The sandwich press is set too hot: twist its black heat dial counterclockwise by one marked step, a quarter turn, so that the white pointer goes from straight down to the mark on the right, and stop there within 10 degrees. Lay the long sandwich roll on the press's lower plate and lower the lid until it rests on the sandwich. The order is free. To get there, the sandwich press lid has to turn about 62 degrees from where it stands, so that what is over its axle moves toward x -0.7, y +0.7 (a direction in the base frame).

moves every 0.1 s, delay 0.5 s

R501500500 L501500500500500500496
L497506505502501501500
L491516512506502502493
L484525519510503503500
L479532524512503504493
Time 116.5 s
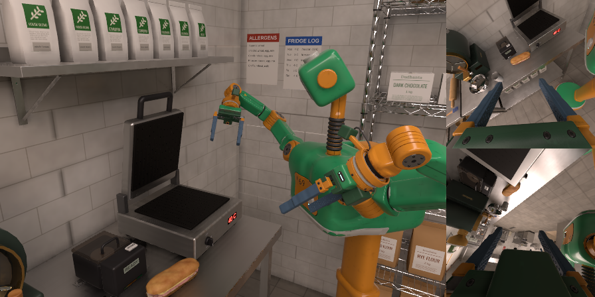C517 R500580523487562423598517497080e550571569 L534580401443569545578527557080e611563389

L477537528513503504500
L476540532514503504492
L476541535514501505500
L477541536513500505492
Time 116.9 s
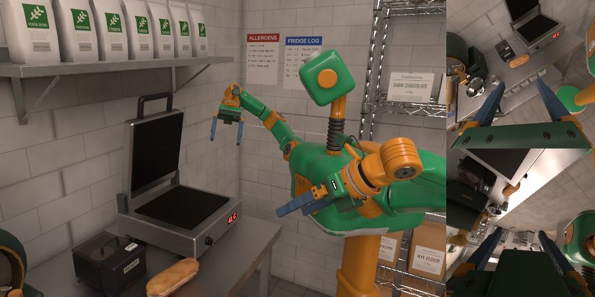C517 R500580523487562423598517497080e550571569 L530586407443563552579524557069e611567387

L479540537512499504500
L480540538511498503493
L482540539510496503500
L483540541509494502497
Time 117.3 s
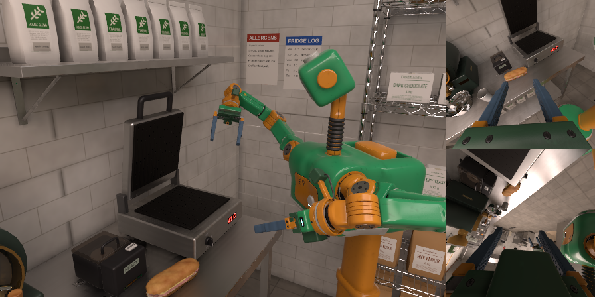C517 R500580523487562423599517497080e550571569 L519604421441546567580518558054e605576381

L485539542508493501500
L487537543506493501500
L488537544504492499500
L488536546503491498500
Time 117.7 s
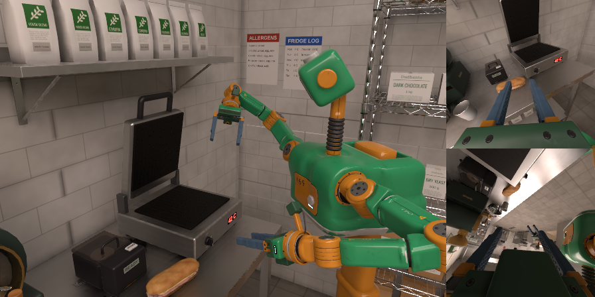C517 R499580523487562423599517497080e550571569 L510621438438530572578511562039e592589376

L489535548501490497500
L489533548500490496500
L491529545498491495500
L493526541497492494500
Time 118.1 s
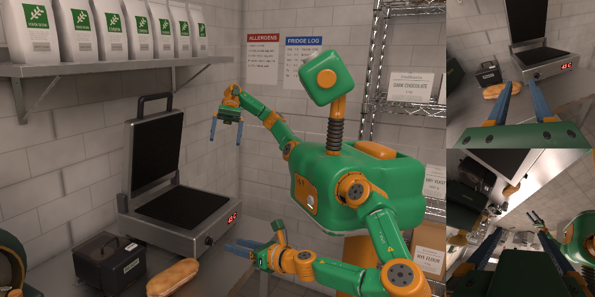C517 R499580523487562423599517497080e550571569 L502638460429521567569504572036e578611381

L495521533497493494500
L497516526498494495500
L498510517498496497500
L500504506
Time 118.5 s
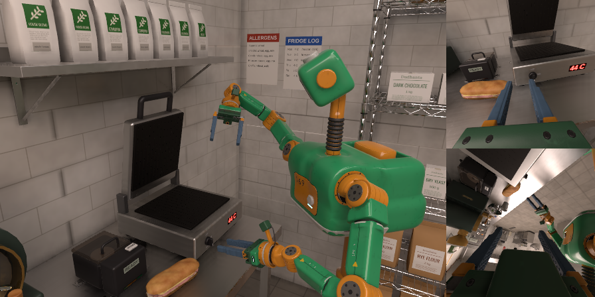C517 R499580523487562423599517497080e550571569 L497650479421524557559501581036e567630399

L501502500500500499500
hold
hold
hold
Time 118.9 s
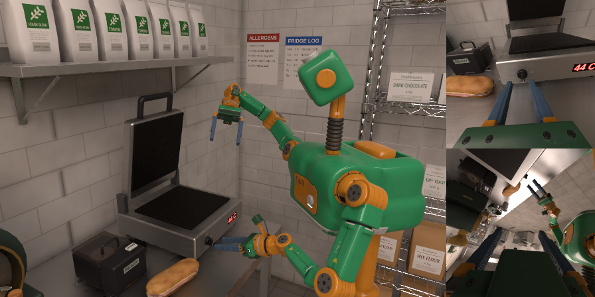C517 R499580523487562423599517497080e550571569 L494657491418530549551500586036e563635414

hold
L503499499
hold
hold
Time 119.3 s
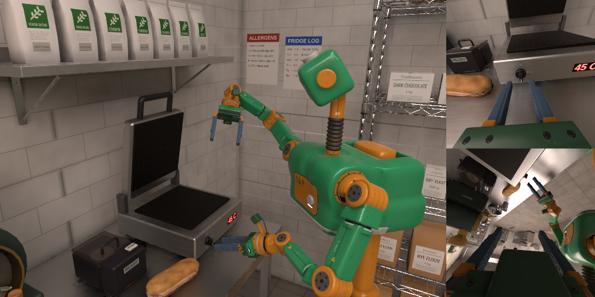C517 R499580523487562423599517498080e550571569 L494657491418531549551500586036e562635414

L501500499
hold
L500500500
L494501504
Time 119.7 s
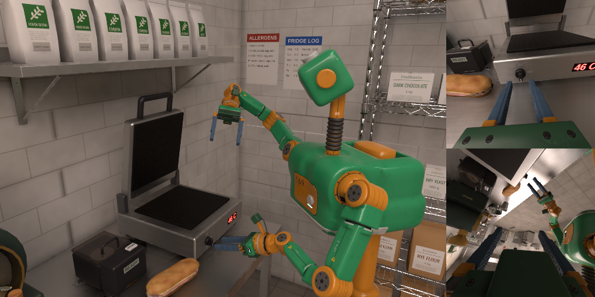C517 R499580523487562422599517497080e550571569 L495657491418531549551500586036e563635414

L488502507
L486503509
L486504509
L489503506
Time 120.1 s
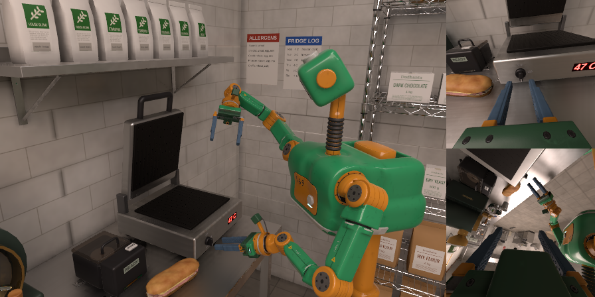C517 R499580523487562423599517497080e550571569 L495657491419531549551500586036e563635414

L493502504500499500464
L497501502
hold
L501500499
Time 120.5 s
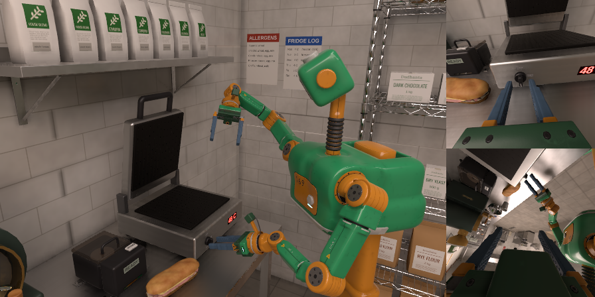C517 R499580523487562423599517497080e550571569 L488659495419531549551500586036e559635419

L501500499501500500500
L501500499506499498500
L501500499511498495500
L501500499515497493500
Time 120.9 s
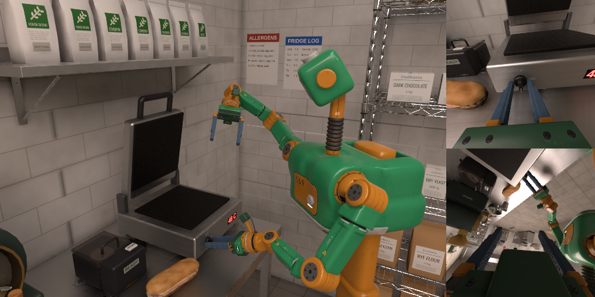C517 R500580523487562423598517497080e550571569 L486660496418531548551500586030e557635422

L501500499519495490500
L501500499523494487500
L501500499525493485500
L500500498527493484500
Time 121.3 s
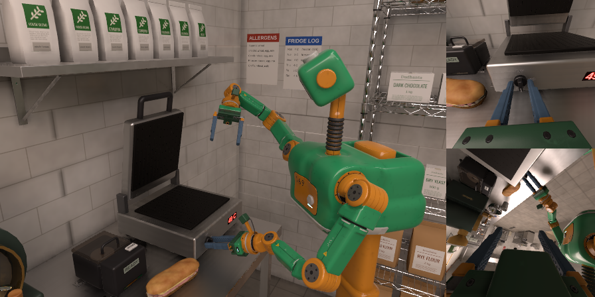C517 R500580523487562423599517498080e550571569 L486660496419530551550491586030e558635421

L500500498529493483500
L500500498529493482500
L499501498528494482500
L499501498527495482500
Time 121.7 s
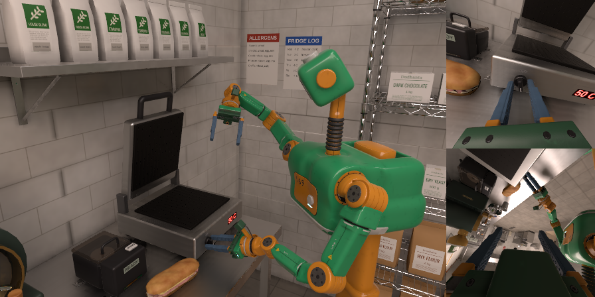C517 R500580523487562422599517497080e550571569 L486660497421527556540454579030e563637422

L499501497526496483500
L499502497523496484500
L499502497520497487500
L499503497516497489500
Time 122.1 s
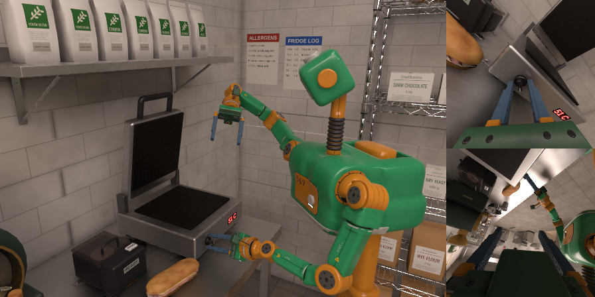C517 R500580523487562422598517497080e550571569 L487659497423522560518417552029e567639424

L499503497511498492511
L501503495
L503500495
hold
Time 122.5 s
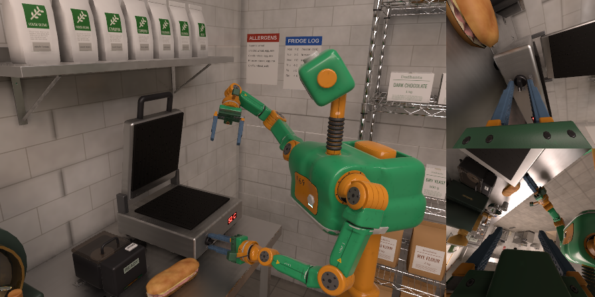C517 R500580524487562422598517497080e550571569 L487659497425516564495402519029e569640424

L503499500500500500500
hold
hold
L501500499
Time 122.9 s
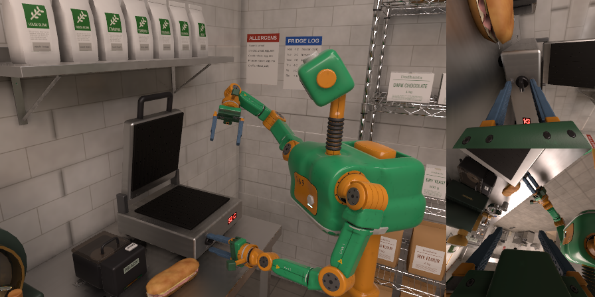C517 R499580523487562423599517498080e550571569 L487659495425515565488401509040e570640424

hold
hold
hold
R501500498 L503499498500500500503
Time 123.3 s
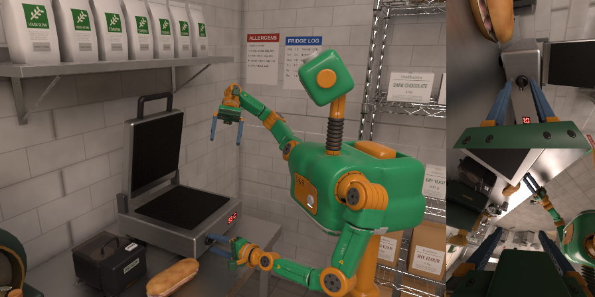C517 R500580523487562422599517497080e550571569 L487659496425515565487401509040e570640424

R497504493497504496500 L511498491
R493508487493508491500 L518495480500499500513
R489510482490510487500 L515491467499497499500
R486513479488513484500 L508488456498495499511
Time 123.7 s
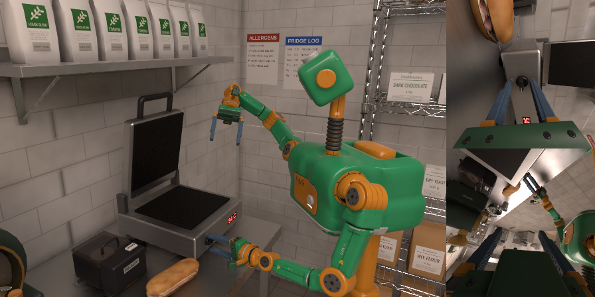C517 R499580523487562423599517497080e550571569 L487659496425515565487401509040e570640424

R482516477486515483500 L500486448497493498500
R479517476485516482500 L495483443496491498511
R479517477485517481500 L491481442496490498500e508485472
R481517478485517482500 L487481444496489498506e505485475
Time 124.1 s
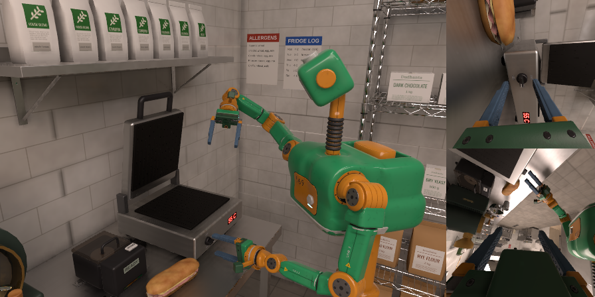C517 R495584518487555417599500484080e548575570 L493657485424517562486402510062e576640416

R483518480485517482500 L485481444495488498500
R483519481485518482500 L484480442495488498500
R484519481485519483500 L484480443496487498500
R485520482485519483500 L484480444496487499500
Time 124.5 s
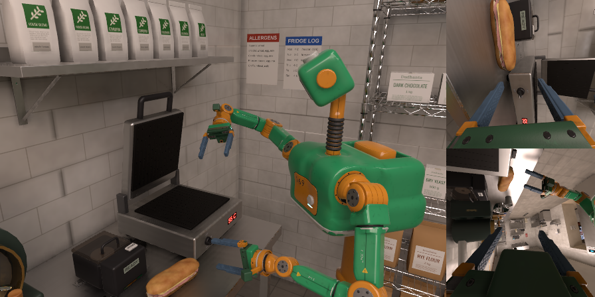C517 R487591508481542411590472467080e548579571 L491650464418523552481403513075e580633401

R486520483486518483500 L486482450496488499500
R486520484486519482500 L488484456496489499500
R487520485486519482500 L490487465497491499500
R488520486487518482500 L493490473498493499500
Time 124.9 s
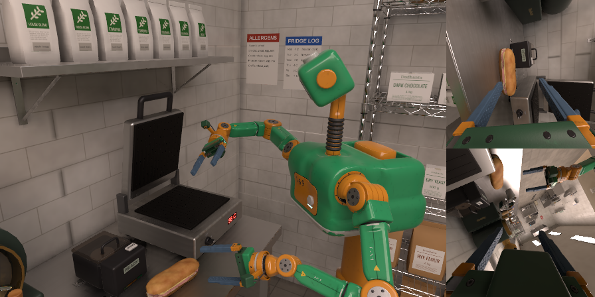C517 R480599499467528410568441457080e548580571 L484642439412530536475405516080e579624390

R489520485487519481500 L497494484
R489520486488519480500 L500497495
R490521486489518480500
R491522486490517479500
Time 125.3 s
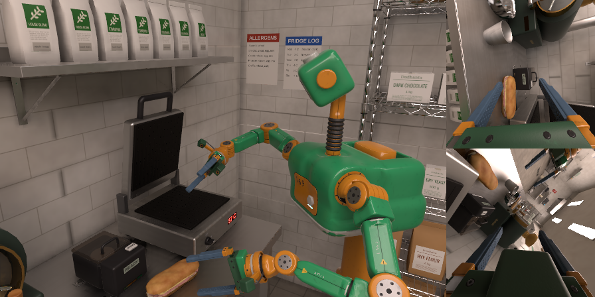C517 R473607492449519416537417458080e545584571 L478636421408533521470406518080e578617384

R490521486490517478500e480529483
R491520486491517478500e479530478
R492521486492517478500
R493520486493516477500
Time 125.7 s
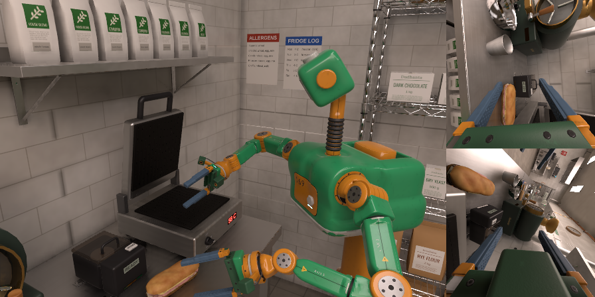C517 R467616485433522429500405470080e538594568 L477634417408534518469407517080e578615383

R495520486493516477500
R496520487494516477500
R497520488494516477500
R498519488495517477500
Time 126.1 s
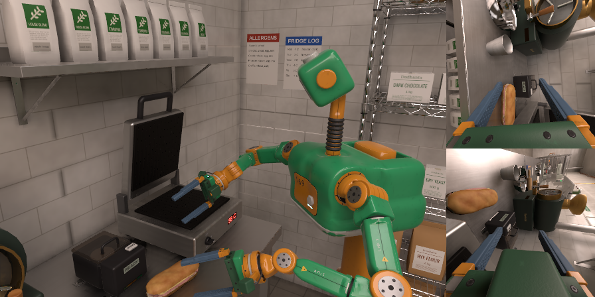C517 R463625479426537443463408488080e529607559 L477634417408534518469407517080e578616383

R500519488495517477500
R501519488495516478500
R502518488495517478500
R503517488495517477500
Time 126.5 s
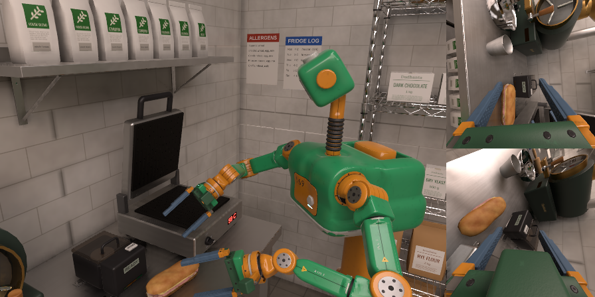C517 R460634473431557456433427510080e520613545 L477634417408534517469407517080e578616383

R505517488496517477500
R506516489496517478500 L501500501
R507514490496516481500
R507512492496514483500
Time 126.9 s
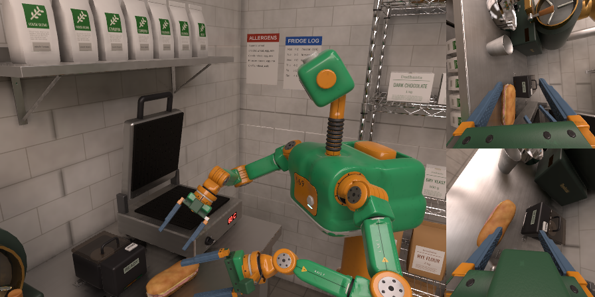C517 R460643467445576467418455534080e514614530 L477634417408534517469407517080e578616383

R506509494497511486500
R504506496498508490500
R503503498499505495500
hold
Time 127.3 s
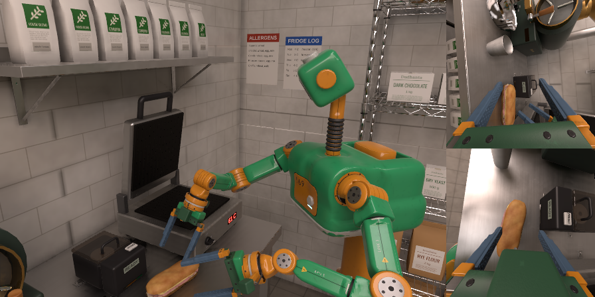C517 R462651461468591474420488560080e512612516 L477634417408534518469407517080e578616383

hold
R501500502
hold
hold
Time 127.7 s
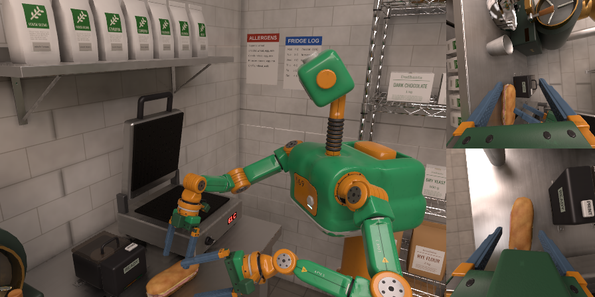C517 R463653459477594475426500568080e511609510 L477634417408534518469407517080e578616383

R501500502 L501500502
R501499503
L501500502
L501499502
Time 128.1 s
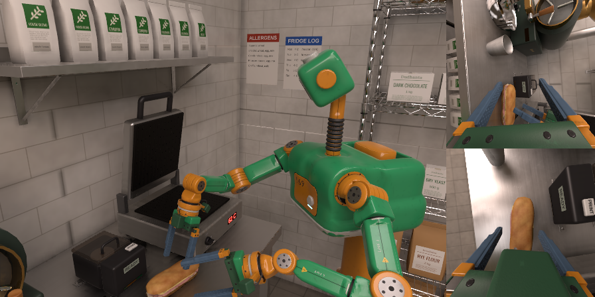C517 R463653459477594475426500568080e511609510 L477634417408534518469407517080e578616383

hold
hold
R501507501500499500500
R501515500500498500500
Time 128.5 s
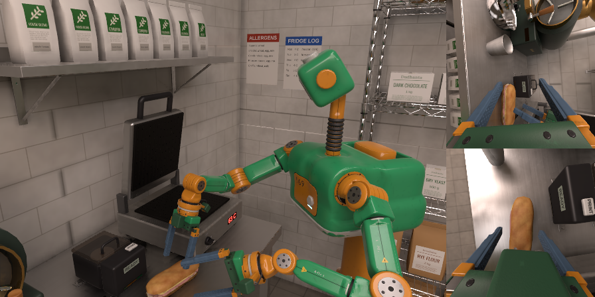C517 R463653459477594475426500568080e511609511 L477634417408534518469406517080e578616383

R500520499500498500500
R499522499 L501500501
R499522498
R499521498500500500497
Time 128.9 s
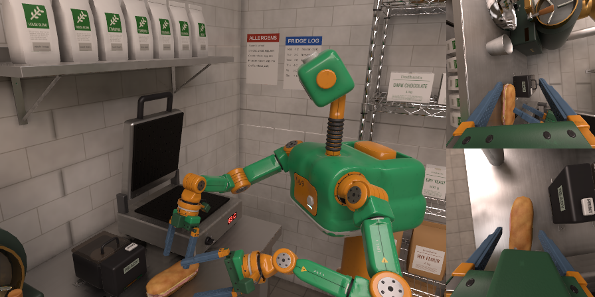C517 R463655459477594475426500567080e511610511 L477634417408534518469406517080e578616383

R499517498
R499513500
R500509500499500500497
R500506500
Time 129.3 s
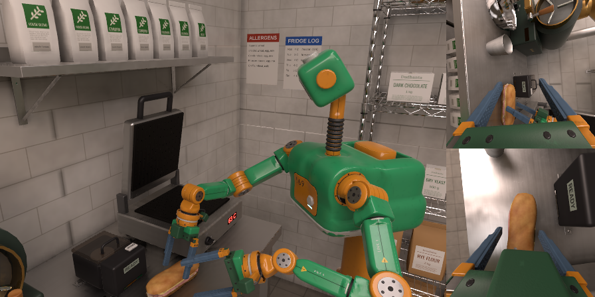C517 R463664458478594475425500566080e513612509 L477634417408534518469407517080e578616383

R501502501500500501497
hold
R502500501500500500497
hold
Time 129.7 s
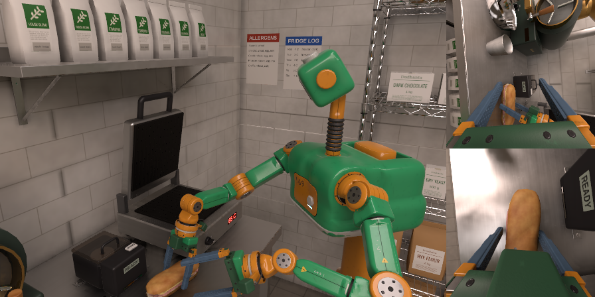C517 R462670457478594474425501566074e514613506 L477634417408534518469407517080e578616383

R501499501500500500497
hold
R502499501500500500497
hold
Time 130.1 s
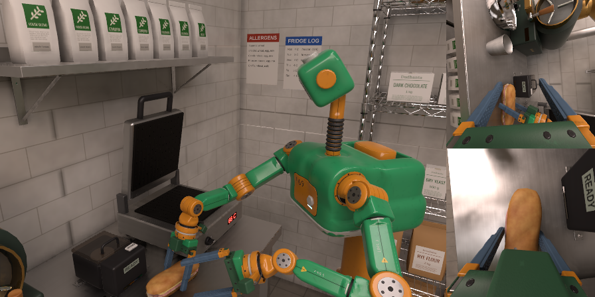C517 R462671457478594474425500566068e514613506 L477634417408534518469407517080e578616383

hold
R501500502499500500497
hold
hold
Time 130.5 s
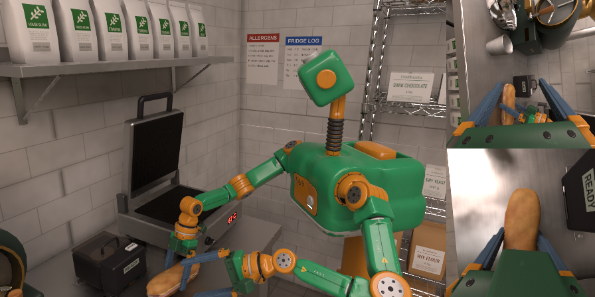C517 R462671457478594475425500566064e514613506 L477634417408534518469407517080e578616383

R502500502500500500497
hold
hold
hold
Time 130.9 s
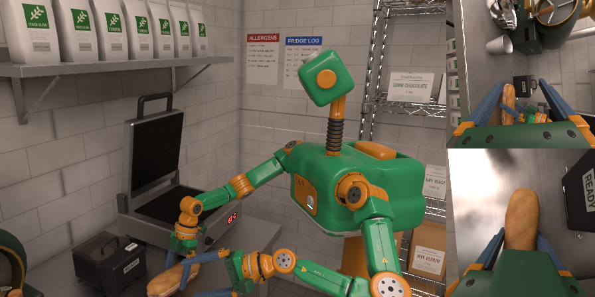C517 R462671457478594474425501566062e514613506 L477634417408534518469406517080e578616383

R501500501500500500497
hold
hold
hold
R501490501500500500497
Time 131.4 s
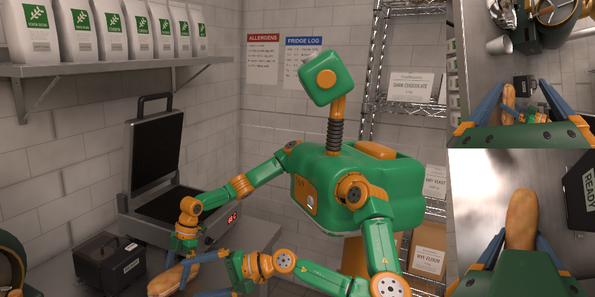C517 R462671457478594474425500566060e514613506 L477634417408534518469406517080e578616383

R501480501
R498471502
R496464505500500501500
R493458508500499501500
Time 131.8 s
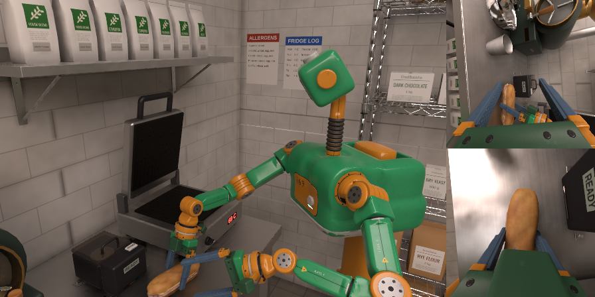C517 R462671457478594474425501566058e514613506 L477634417408534518469407517080e578616383

R490453512500498501500
R490453520500498501497
R492457527500498501500
R494463536500498501500
